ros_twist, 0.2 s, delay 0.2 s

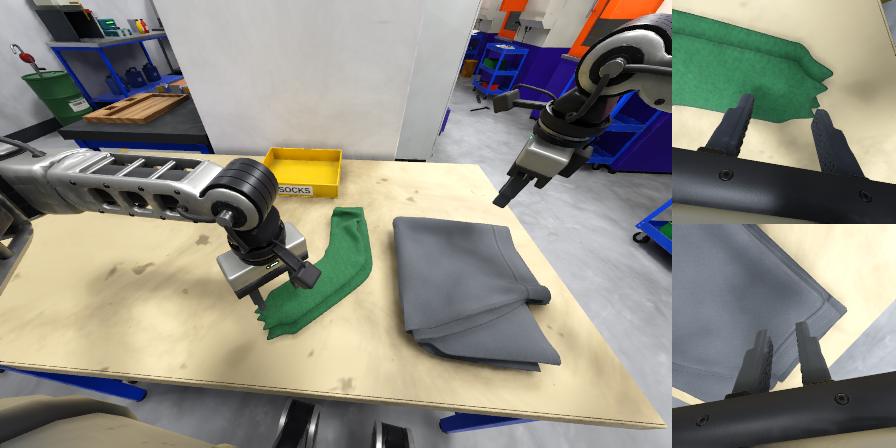R 496 -217 181, 18 2 -98, 85 -50 15, 23. L 289 152 72, 0 0 -100, -77 64 0, 54. Base. Head 11 45. Camera 120 16 427, 70 14 -70, 20 -98 0

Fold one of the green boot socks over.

right_twist: {linear: {x: 0.000, y: 0.000, z: 0.000}, angular: {x: 0.00, y: 0.00, z: 0.00}}
right_gripper: {position: 0.023}
left_twist: {linear: {x: 0.000, y: 0.000, z: -0.080}, angular: {x: 0.00, y: 0.00, z: 0.00}}
left_gripper: {position: 0.051}
cmd_vel: {linear: {x: 0.000, y: 0.000}, angular: {z: 0.00}}
head: {pan: 0.00, tilt: 0.00}
